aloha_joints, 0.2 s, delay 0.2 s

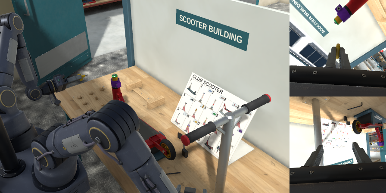R joints 83 34 2 92 56 75 -146, 297 -552 968, 78 42 -46, -47 88 0, 70. L joints 24 40 -9 140 -45 -89 29, 460 236 1043, 97 -25 0, 18 70 -69, 8. Torso joints 580. Base. Camera -227 -875 1723, 61 58 -54, 67 -74 -5
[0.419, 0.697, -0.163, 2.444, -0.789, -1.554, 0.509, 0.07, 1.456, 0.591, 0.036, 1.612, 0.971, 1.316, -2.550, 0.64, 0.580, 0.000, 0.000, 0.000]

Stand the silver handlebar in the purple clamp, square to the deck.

[0.421, 0.696, -0.165, 2.442, -0.793, -1.554, 0.512, 0.00, 1.456, 0.588, 0.036, 1.617, 0.972, 1.314, -2.552, 0.64, 0.580, -0.028, -0.046, 0.009]
